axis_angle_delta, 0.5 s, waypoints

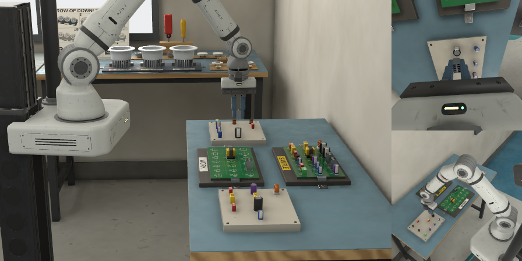R 528 214 96, 1 0 -100, -99 -15 -1, 15. Base. Camera 671 -1866 680, -13 95 -29, 99 13 -1

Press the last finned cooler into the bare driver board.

position: 3.3 -18.9 0.0; rotation: -0.95 -0.31 -0.06 0.2; gripper: 0.0
base: 0.0 0.0 0.0
